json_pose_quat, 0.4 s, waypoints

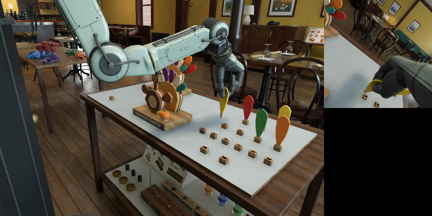R 598 283 155, 1 -2 -100, 74 67 0, 1, tips 20 45 149, 30 66 150, 8 64 150, -13 49 71. Base. Camera 370 -538 420, -2 93 -38, 100 2 1
{"arm": {"position": [0.598, 0.283, 0.155], "rotation": [0.010, 0.408, 0.913, -0.006], "gripper": 0.001, "thumb": [0.020, 0.045, 0.149], "index": [0.030, 0.066, 0.150], "middle": [0.008, 0.064, 0.150], "ring": [-0.013, 0.049, 0.071]}, "base": [0.000, 0.000, 0.000]}

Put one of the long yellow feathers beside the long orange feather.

{"arm": {"position": [0.556, 0.362, 0.195], "rotation": [0.051, 0.408, 0.911, -0.023], "gripper": 0.000, "thumb": [0.022, 0.066, 0.141], "index": [0.029, 0.058, 0.146], "middle": [0.007, 0.054, 0.146], "ring": [-0.013, 0.050, 0.069]}, "base": [0.000, 0.000, 0.001]}
